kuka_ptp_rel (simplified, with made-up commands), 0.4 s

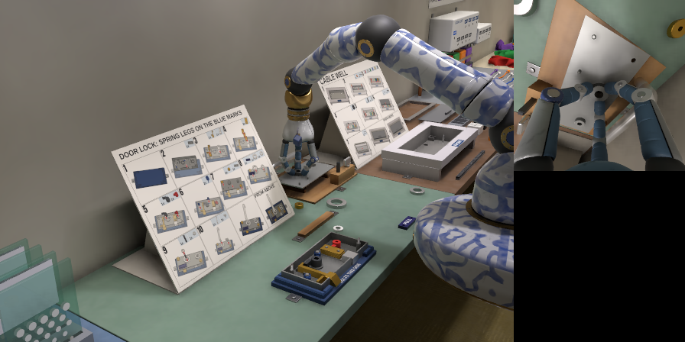R joints 10 58 -24 68 24 59 -27, 601 -232 869, 0 0 -100, 99 -17 0, 22, tips 0 -19 146, 15 8 146, -17 11 146. Torso joints 550. Base. Camera 71 1113 1426, 41 -84 -36, -90 -43 -2

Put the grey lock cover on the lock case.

PTP_REL {A1 -3.14, A2 -9.85, A3 -1.47, A4 6.25, A5 -2.71, A6 3.52, A7 1.44}
GRIP(7.4)
